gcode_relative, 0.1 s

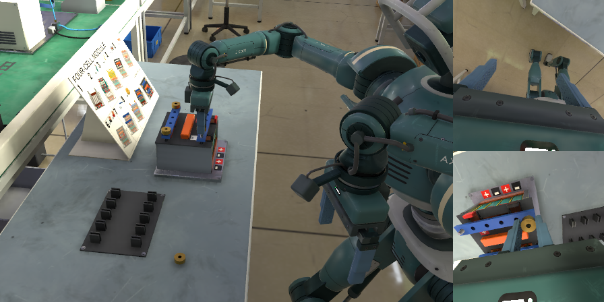R 455 -362 167, 1 0 -100, 27 96 0, 25. L 328 257 330, 0 0 -100, 0 -100 0, 110. Base. Camera 600 699 824, -17 -81 -57, -98 17 4

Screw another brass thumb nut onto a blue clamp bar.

T1 G91 G1 X-0.3 Y0.3 Z-2.2 A0.0 B0.0 C0.0 S0.0
